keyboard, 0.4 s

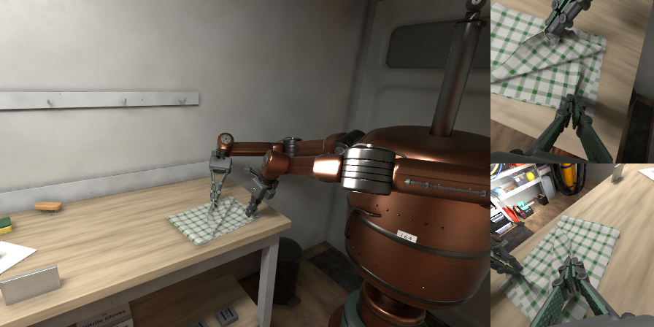R -106 495 971, -10 71 -70, -99 -6 9, 3. L 45 526 912, -27 92 30, 74 -1 67, 3. Camera 558, 2 33 94, 100 -5 0

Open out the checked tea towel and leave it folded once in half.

R> a10 r35 w31 k4 e12 l5 z3 L> a6 r43 s7 i1 e2 j1 z3
